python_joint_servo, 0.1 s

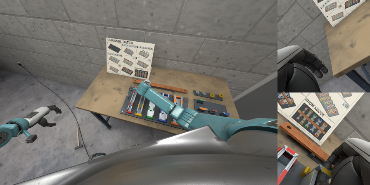R joints 26 10 -37 82 -22 -79 73, 529 -190 39, 12 -8 -99, 80 -58 15, 0, tips 17 40 106, 19 54 107, 7 44 67. L joints -17 51 11 118 51 -50 -1, 402 380 136, 13 -3 -99, -96 26 -14, 50, tips 15 -14 125, 21 -79 126, 4 -79 125. Torso joints 399. Base. Head -15 55. Camera 110 -19 639, 55 -15 -82, -26 -97 0
right.servo_j([0.448, 0.179, -0.650, 1.434, -0.382, -1.374, 1.282])
right.gripper.move(0.000)
right.move_thumb(0.017, 0.040, 0.106)
right.move_index(0.019, 0.054, 0.107)
right.move_middle(0.007, 0.044, 0.067)
left.servo_j([-0.293, 0.885, 0.187, 2.052, 0.898, -0.876, -0.011])
left.gripper.move(0.050)
left.move_thumb(0.015, -0.014, 0.125)
left.move_index(0.021, -0.079, 0.126)
left.move_middle(0.004, -0.079, 0.125)
torso.move(0.399)
base.move(0.000, 0.000, 0.000)
head.move(-0.261, 0.961)

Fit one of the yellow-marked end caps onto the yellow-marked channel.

right.servo_j([0.442, 0.172, -0.656, 1.395, -0.402, -1.338, 1.309])
right.move_thumb(0.018, 0.042, 0.105)
right.move_index(0.019, 0.052, 0.107)
left.gripper.move(0.051)
left.move_middle(0.004, -0.080, 0.125)
